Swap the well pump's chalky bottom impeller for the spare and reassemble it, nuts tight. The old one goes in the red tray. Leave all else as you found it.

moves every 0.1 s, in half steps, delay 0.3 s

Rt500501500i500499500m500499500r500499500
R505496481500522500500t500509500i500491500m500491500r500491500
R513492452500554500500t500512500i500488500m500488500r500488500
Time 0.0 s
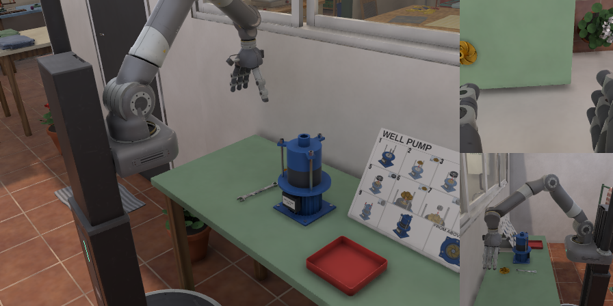C527 R509657687500600500447500585152t500408676i530590678m500590678r470590678e466542611

R520486430500576500500t500511500i500489500m500489500r500489500
R525484420500588500500t500508499i500490499m500490499r500490499
R525486420500590500500t500507499i500489499m500489499r500489499
R525486420500590500500t500507500i500489500m500489500r500489500
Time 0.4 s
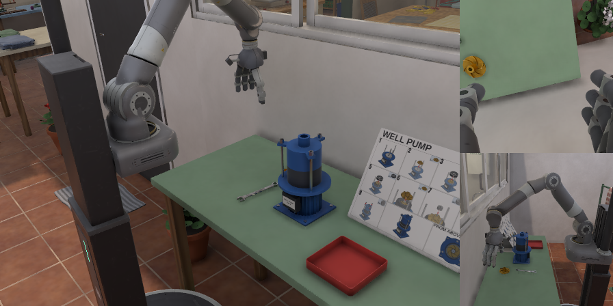C527 R513655675500600500488500599135t500419677i530578679m500578679r470578679e463538607

R523484418500592502500t500507500i500488500m500488500r500488500
R525484420500592502500t500507500i500487500m500487500r500487500
R525486420498590500500t500508500i500488500m500488500r500488500
R525488420498590500500t500508499i500488500m500488500r500488500
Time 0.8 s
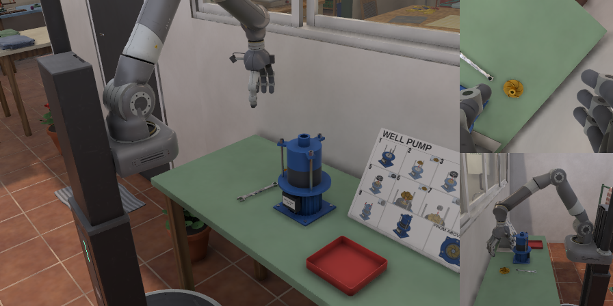C527 R518652657500600501556499583114t500427676i530564678m500564678r470564678e458532599

R523488420498590500500t500509499i500488500m500488500r500488500
R525486418500590500500t500510500i500488500m500488500r500488500
R525488418500590500500t500511500i500488500m500488500r500488500
R523488420498590500500t500511500i500488500m500488500r500488500
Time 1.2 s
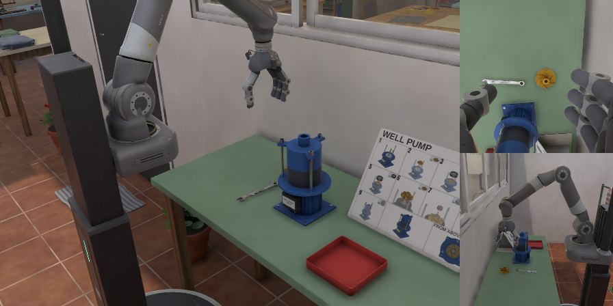C527 R523649642500600500593500536093t500435676i530551678m500551678r470551678e454528594

R523488420498590500500t500511500i500488500m500488500r500488500
R525488420500590500500t500511500i500488500m500488500r500488500
R525488418500592500500t500512500i500488500m500488500r500488500
R525490418498592500500t500512500i500488500m500488500r500488500
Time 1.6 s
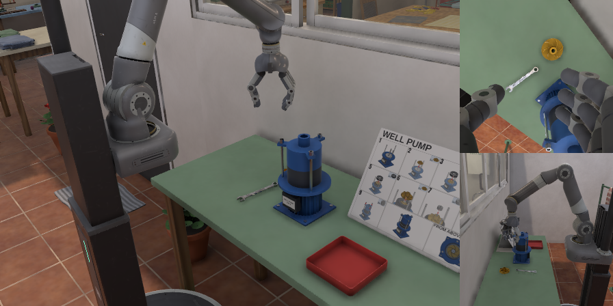C527 R528647624500600500595500467068t500446676i530537678m500537678r470537678e451525590

R525490420498590500500t500512500i500495500m500495500r500495500
R525490420500590500500t500512500i500495500m500495500r500495500
R525492420500590500500t500512500i500497500m500497500r500497500
R525492418498590500500t500513500
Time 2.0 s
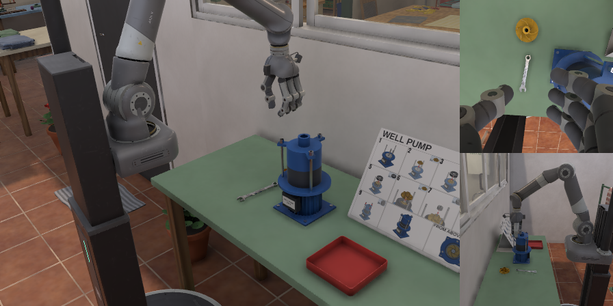C527 R534644606500600500551500414042t500459676i530524678m500524678r470524678e451524587

R525492420498592500500t500501500
R525494420500592500500t500509497i500494498m500494498r500494498
R525498418500590500500t500505500i500499500m500499500r500499500
R527500417498590500500t500509498i500497499m500497499r500497499
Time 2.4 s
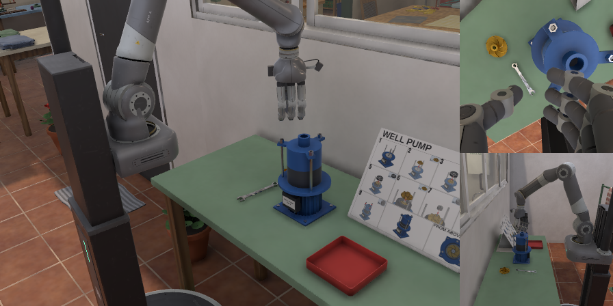C527 R539642588500600500483500402027t500471676i530522678m500522678r470522678e453525586

R525502420498590500500t500515495i500494498m500494498r500494498
R525506420498590498500t500501500i500501500m500501500r500501500
R520518428500582498500t500498502i500503501m500503501r500504501
R514532445500572500500t500494503
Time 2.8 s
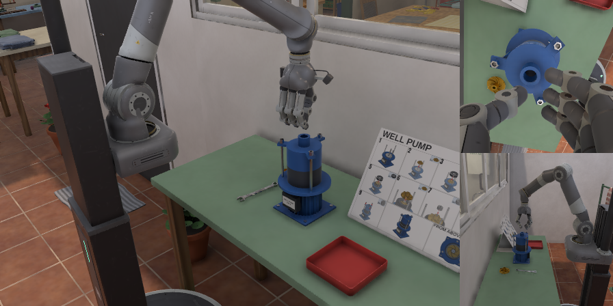C527 R544642570499600500423500436016t500479674i530518677m500518677r470518677e459528587

R509528466498548500500i500503501m500503501r500503501
R505512489
R500500498500502498500
hold
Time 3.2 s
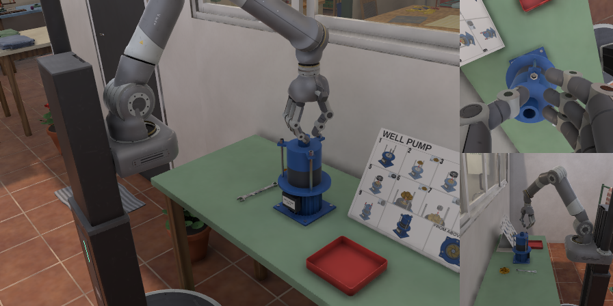C527 R548648557499600500401499484020t500477675i530521678m500521678r470521678e467533590

R500500500500500500500
R503514504
R503532506
R503542506
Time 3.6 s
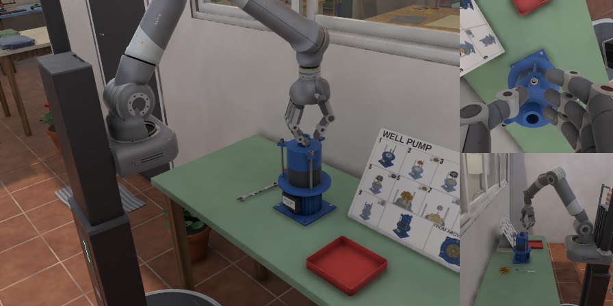C527 R548648557500600500401500485021t500477676i530521678m500521678r470521678e467533590

R501542506
R501538504
R500532502
R500520500
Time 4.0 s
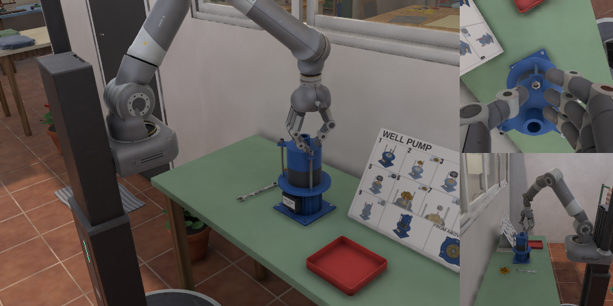C527 R549656558500600500401500485021t500477676i530521678m500521678r470521678e471536592

R500508500
Rr500501501
hold
Ri500499500m500499500
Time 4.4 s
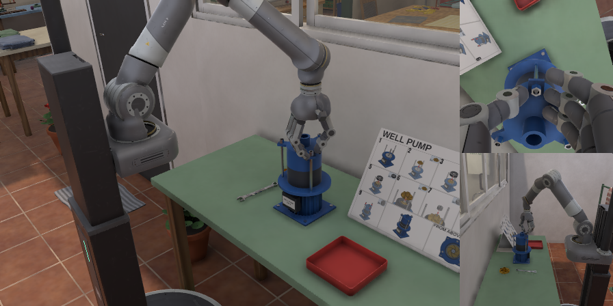C527 R549660559500600501401500485021t500477676i530521678m500521678r470520677e473538593

R500504500498498498500t500504500i500495500m500495500r500497501
hold
R500504500498496498500t500504500i500495500m500495500
Rt500504500i500495500m500495500r500497501
R502506500500492500500t500499500r500497501
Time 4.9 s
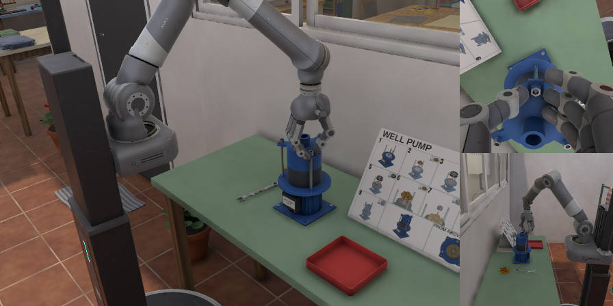C527 R548660559500600500401500484015t500479676i530518678m500518678r470519677e473538593

R502506500500484500500t500499500r500497501
R502506500498456498500m500499500r500496501
R502504500498420498500r500497501
R502504500498400498500t500503499i500499500m500498499r500503501
